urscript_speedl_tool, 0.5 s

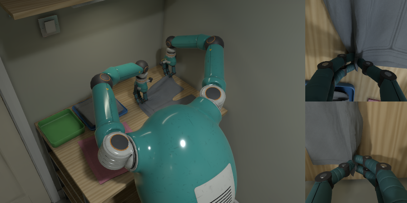R 144 968 1319, 1 100 0, -66 0 75, 0, tips 0 -10 145, 12 3 146, -12 4 146. L -27 983 1080, 0 100 0, 67 0 -75, 1, tips 0 10 146, 12 -9 147, -12 -8 147. Base. Camera 1820, 3 67 74, 100 -4 0

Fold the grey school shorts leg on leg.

speedl(in_tool([0.006, -0.035, -0.073, 0.01, 0.01, -0.12]), a=5) # right
rq_move(254) # right
set_thumb([0.000, 0.000, 0.000]) # right
set_index([0.000, 0.000, 0.000]) # right
set_middle([0.000, 0.000, 0.000]) # right
speedl(in_tool([0.002, 0.024, -0.041, -0.01, 0.01, -0.12]), a=5) # left
rq_move(255) # left
set_thumb([0.000, 0.000, 0.000]) # left
set_index([0.000, 0.000, 0.000]) # left
set_middle([0.000, 0.000, 0.000]) # left
set_base([0.000, 0.000, 0.000])
